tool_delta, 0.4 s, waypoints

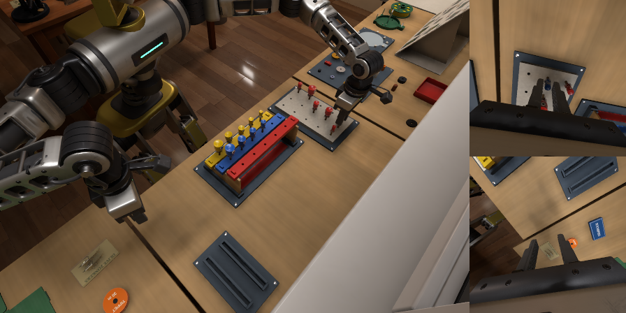R -209 504 215, 0 100 0, 47 0 -88, 40. L 335 662 586, 0 100 0, -70 0 -71, 19. Base. Camera 1527, -2 83 56, 100 2 0

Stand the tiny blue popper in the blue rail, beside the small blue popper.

L500500495500500500488 B500500500
